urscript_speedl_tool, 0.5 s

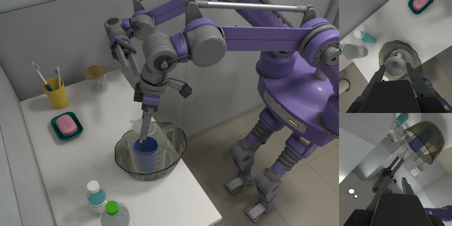R -117 585 712, 32 -2 -95, 69 69 22, 36. L -69 628 523, -20 98 -5, 1 6 100, 60. Camera 827, 0 74 67, 100 0 0

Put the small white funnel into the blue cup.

speedl(in_tool([0.000, 0.000, 0.000, 0.00, 0.00, 0.00]), a=5) # right
rq_move(141) # right
speedl(in_tool([-0.014, 0.004, 0.062, 0.00, 0.00, 0.00]), a=5) # left
rq_move(70) # left
